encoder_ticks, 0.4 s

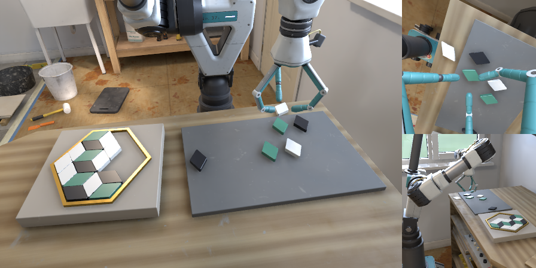R joints 139 9 -97 118 120 -74 105, 437 124 48, 0 -1 -100, 100 -5 0, 46, tips 0 -29 168, 26 15 168, -25 15 168. Torso joints 173. Base. Camera 994 -83 458, -77 1 -63, 5 100 -5
3624,2152,939,3387,3416,1200,3240,46,0,-29,168,26,15,168,-25,15,168,173,0,0,2048

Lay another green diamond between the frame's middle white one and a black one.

3600,2146,913,3407,3377,1232,3260,49,0,-30,168,27,15,168,-26,15,168,173,0,0,2048
